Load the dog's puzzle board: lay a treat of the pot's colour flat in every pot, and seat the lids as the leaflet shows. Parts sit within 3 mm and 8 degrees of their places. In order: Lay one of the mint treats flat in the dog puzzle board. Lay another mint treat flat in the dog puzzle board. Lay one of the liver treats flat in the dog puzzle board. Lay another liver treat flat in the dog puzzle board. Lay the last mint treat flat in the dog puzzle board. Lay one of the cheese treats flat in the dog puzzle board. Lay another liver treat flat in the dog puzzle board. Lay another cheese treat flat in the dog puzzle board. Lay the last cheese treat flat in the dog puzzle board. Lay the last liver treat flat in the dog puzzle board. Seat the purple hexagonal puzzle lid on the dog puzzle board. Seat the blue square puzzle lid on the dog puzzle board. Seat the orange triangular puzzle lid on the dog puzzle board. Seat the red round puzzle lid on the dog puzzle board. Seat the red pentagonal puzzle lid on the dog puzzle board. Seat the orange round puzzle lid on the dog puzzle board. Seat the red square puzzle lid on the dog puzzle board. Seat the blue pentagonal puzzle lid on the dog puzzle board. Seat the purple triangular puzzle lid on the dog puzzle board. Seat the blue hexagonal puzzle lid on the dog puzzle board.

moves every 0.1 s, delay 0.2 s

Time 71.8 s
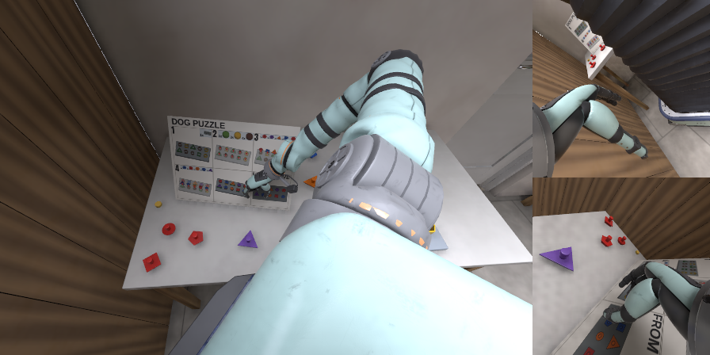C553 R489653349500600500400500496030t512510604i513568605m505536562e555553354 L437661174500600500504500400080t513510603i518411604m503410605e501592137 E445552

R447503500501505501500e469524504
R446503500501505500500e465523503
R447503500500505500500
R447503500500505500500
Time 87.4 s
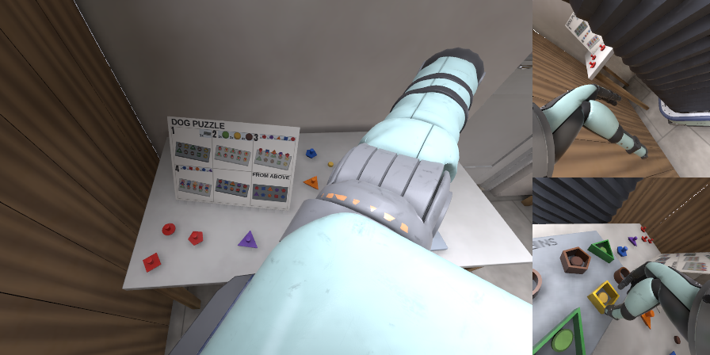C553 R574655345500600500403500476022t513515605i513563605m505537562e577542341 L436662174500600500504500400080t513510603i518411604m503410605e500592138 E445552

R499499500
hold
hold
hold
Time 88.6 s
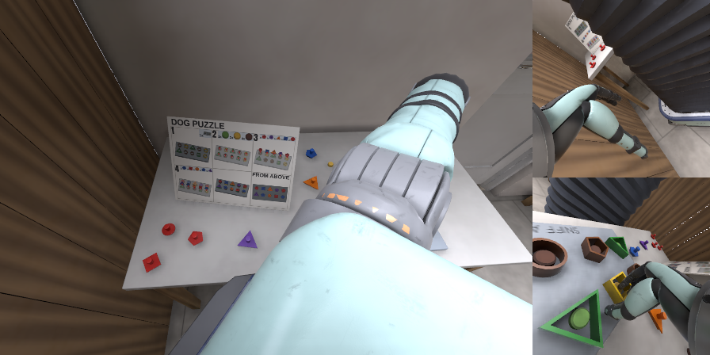C553 R580664347499600500407499463022t513515605i513562605m505537562e578555340 L436662174500600500504500400080t513510603i518411604m503410605e500592137 E445552

R496500500i500501501
hold
R497500501i500502501
R498497500i500502500
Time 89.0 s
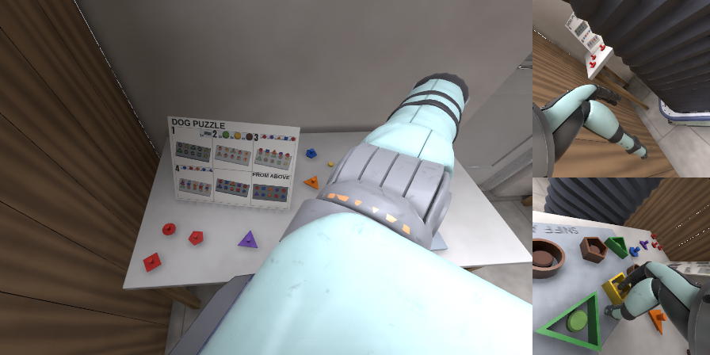C553 R579664347499600500407499463022t513515605i513562605m505537562e578554340 L437662174500600500504500400080t513510603i518411604m503410605e500592138 E445552

R498483500
R499470500
R499476500
Ri500499500
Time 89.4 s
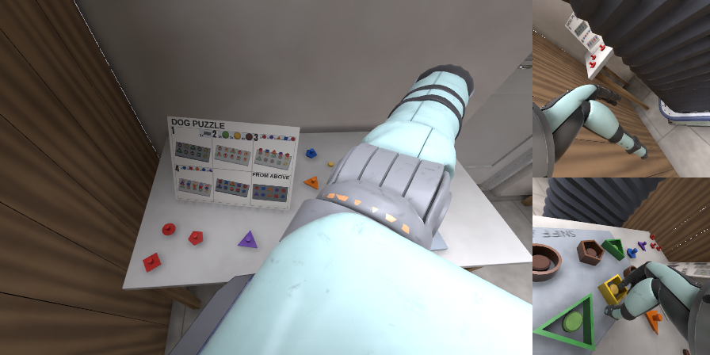C553 R579658347500600500407500463023t513515605i513564605m505537562e577547341 L436662174500600500504500400080t513510603i518411604m503410605e500592137 E445552

hold
R499499500
R498498500t500498500i500502500
R497493504500504500500t500494500i500506500
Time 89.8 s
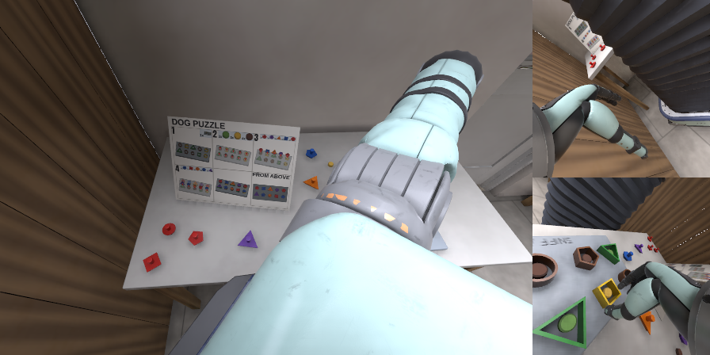C553 R579656347500600500407500463022t513515605i513563605m505537562e577546341 L437662174500600500504500400080t513510603i518411604m503410605e500592138 E445552

R496489508500508500500
R496488509500510500500
R495488511500511500500
R488487523500514500500
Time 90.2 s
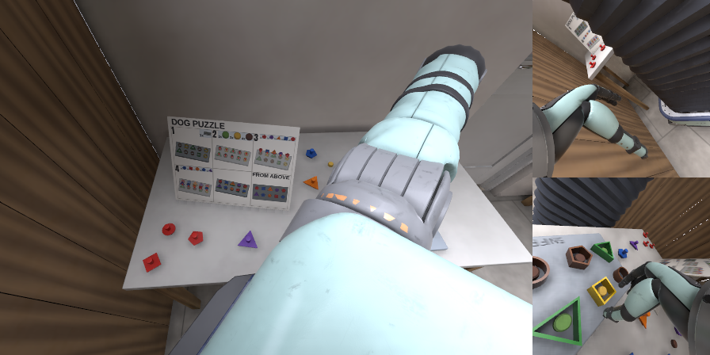C553 R578652350500600500404500472030t512510605i513569605m505537562e577543341 L437662174500600500504500400080t513510603i518411604m503410605e500592137 E445552

R479488536500517500500
R473491542500518500500
R471495541500519500500
R470498541500520500500
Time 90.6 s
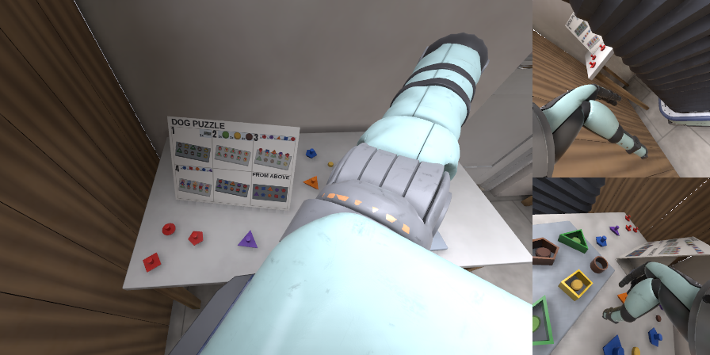C553 R570648364500600499400500496031t512510605i513569605m505537562e575539343 L436662174500600500504500400080t513510603i518411604m503410605e500592138 E445552

R469500540500520500500
R468501539501519500500
R467502539501519500500
R467505539501519499500
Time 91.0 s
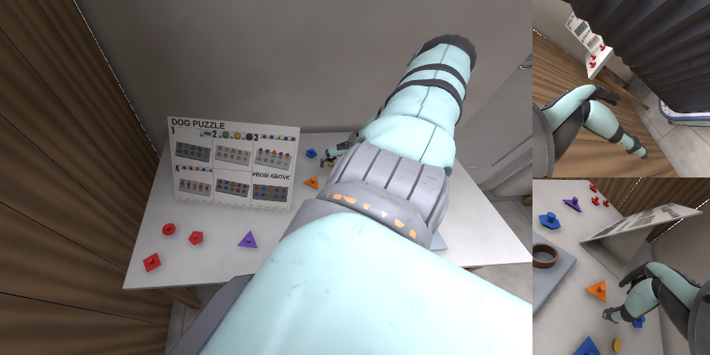C553 R558648381499600499403500526031t512510605i513569605m505537562e572542344 L437662174500600500504500400080t513510603i518411604m503410605e500592137 E445552

R468507538501519499500
R468508539501520500500
R469510539501520500500
R471513539501520499500
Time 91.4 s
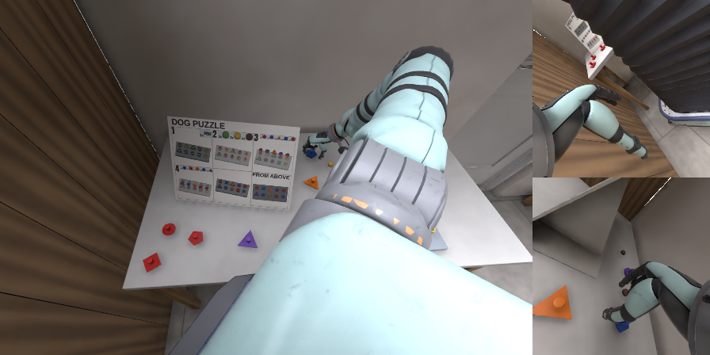C553 R544652399499600499415500553031t512510605i513569605m505537562e568549348 L437662174500600500504500400080t513510603i518411604m503410605e500592137 E445552

R474516538501519499500
R480517534501519499500
R487517527501518499500
R494513517502512499500
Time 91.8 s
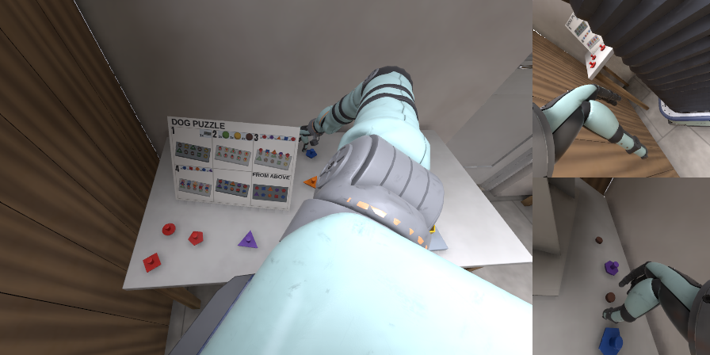C553 R534659415499600498434501575031t512510605i513569605m505537562e557560352 L437662173500600500504500400080t513510603i518411604m503410605e500592137 E445552

R498509508
R499504503
hold
hold
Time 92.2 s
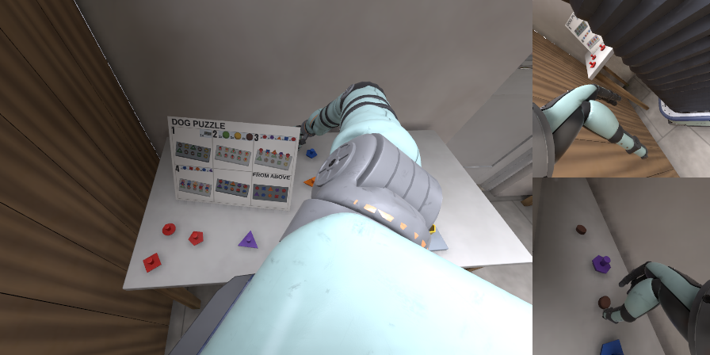C553 R532663420499600500442500582031t512510605i513569605m505537562e551567352 L437662173500600500504500400080t513510603i518411604m503410605e501592137 E445552

hold
hold
R500511500t500507500i500495500
R501523501t500513500i500489500
R500521501500500500500t500513500i500488500
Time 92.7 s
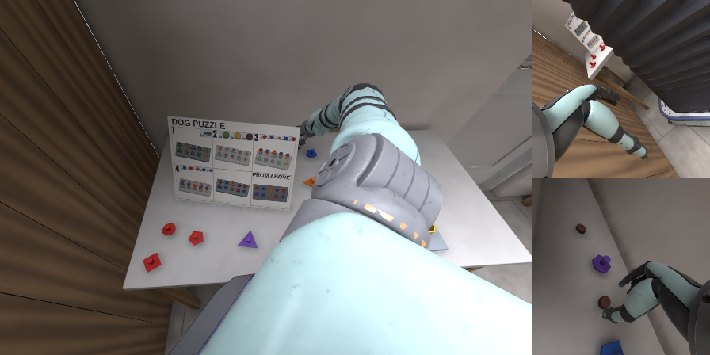C553 R533665420500600500442500581029t512511605i513568606m505537562e550570352 L437662174500600500504500400080t513510603i518411604m503410605e501592137 E445552

R499512500t500512500i500488500
R500505499t500511500i500488500
R500501499t501505498i501494498
R500500499t501513495i502487495m500500498
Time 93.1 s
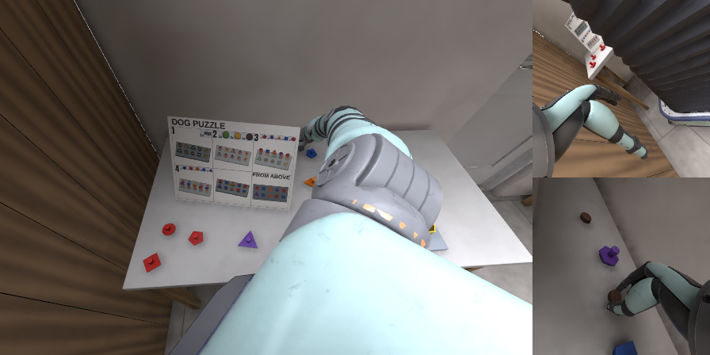C553 R533672420499600500442500581010t512524605i513556606m505537562e545579349 L437662173500600500504500400080t513510603i518411604m503410605e501592137 E445552

Rt502521491i504479491m500500497
Rt502522492
Rt502522492i503479492m500500497
R499497500t503522492
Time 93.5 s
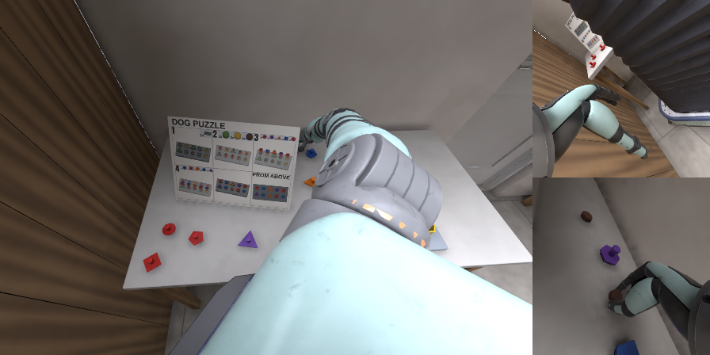C553 R533672420499600500442500581008t512525604i515554605m505537560e545580349 L437662174500600500504500400080t513510603i518411604m503410605e501592137 E445552

R499486500500496500500m500500497
R500473499500492500500
R506465492500491500500
R512464483500491500500t505522492i502478491m500500498
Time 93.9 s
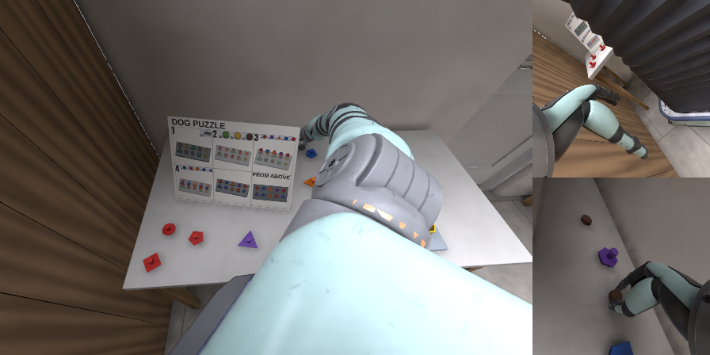C553 R533667420500600500437500578008t512525604i515554605m505537557e549573351 L437662173500600500504500400080t513510603i518411604m503410605e501592137 E445552

R519474470499490500500e532460497
R523487459499490500500e531469491
R522494453499490501500m500500498
R520498451499490501500
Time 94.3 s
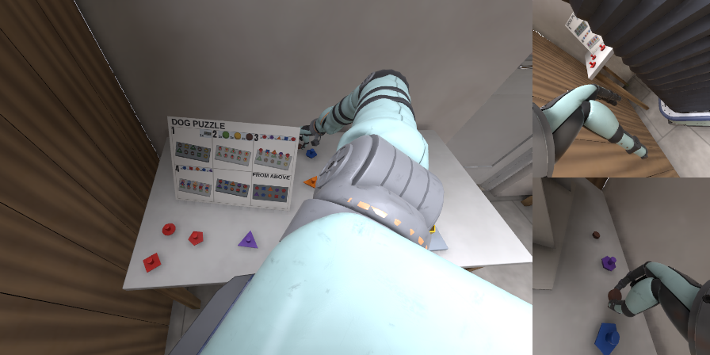C553 R541657409500600500427500568008t512525604i517554605m505537555e563556350 L437662174500600500504500400080t513510603i518411604m503410605e500592137 E445552

R517500450500490500500
R515500449500490500500
R514500448499490500500
R512500447499490500500t505522492m500501499
